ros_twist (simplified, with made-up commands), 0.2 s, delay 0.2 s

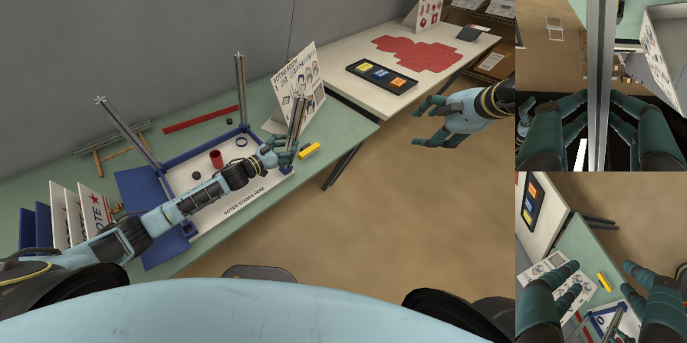R 487 -398 311, 52 -7 -85, -85 0 -52, 56, tips 19 -37 131, 19 36 131, -19 36 131, -19 -36 131. L 533 -79 177, 65 -76 1, 76 64 -3, 19, tips 19 15 130, 19 -20 131, -19 -22 130, -19 13 131. Base. Camera 124 3 609, 55 4 -83, 7 -100 0

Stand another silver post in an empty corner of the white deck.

right_twist: {linear: {x: 0.000, y: 0.000, z: 0.000}, angular: {x: 0.00, y: 0.00, z: 0.00}}
right_gripper: {position: 0.057}
right_thumb: {thumb_x: 0.000, thumb_y: 0.000, thumb_z: 0.000}
right_index: {index_x: 0.000, index_y: 0.000, index_z: 0.000}
right_middle: {middle_x: 0.000, middle_y: 0.000, middle_z: 0.000}
right_ring: {ring_x: 0.000, ring_y: 0.000, ring_z: 0.000}
left_twist: {linear: {x: 0.000, y: 0.000, z: 0.000}, angular: {x: 0.00, y: 0.00, z: 0.00}}
left_gripper: {position: 0.005}
left_thumb: {thumb_x: 0.000, thumb_y: 0.085, thumb_z: 0.048}
left_index: {index_x: 0.000, index_y: -0.148, index_z: 0.101}
left_middle: {middle_x: 0.000, middle_y: -0.147, middle_z: 0.095}
left_ring: {ring_x: 0.000, ring_y: 0.134, ring_z: 0.109}
cmd_vel: {linear: {x: 0.000, y: 0.000}, angular: {z: 0.00}}
